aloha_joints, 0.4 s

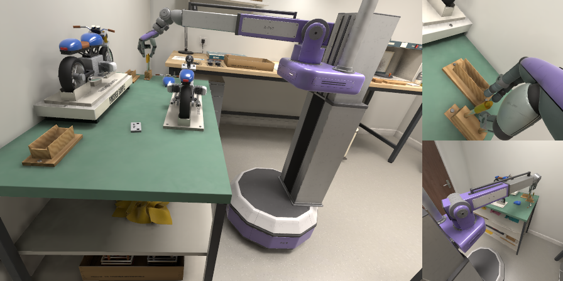R joints 21 89 270 24 -60 -42, 855 -223 994, 0 0 -100, 97 26 0, 23, tips 15 29 122, 24 66 123, 7 67 123, -9 32 79, -18 32 70. Torso joints 703. Base. Camera 596 1099 1201, -10 -87 -48, -99 6 11
[0.364, 1.562, 0.270, 0.420, -1.056, -0.739, 0.25, 0.015, 0.029, 0.122, 0.024, 0.066, 0.123, 0.007, 0.067, 0.123, -0.009, 0.032, 0.079, -0.018, 0.032, 0.070, 0.703, 0.000, 0.000, 0.000]

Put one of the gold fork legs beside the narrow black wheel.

[0.365, 1.545, 0.270, 0.425, -1.041, -0.748, 0.11, 0.015, 0.034, 0.122, 0.024, 0.059, 0.122, 0.007, 0.059, 0.123, -0.009, 0.032, 0.078, -0.018, 0.032, 0.071, 0.703, 0.000, 0.000, 0.000]
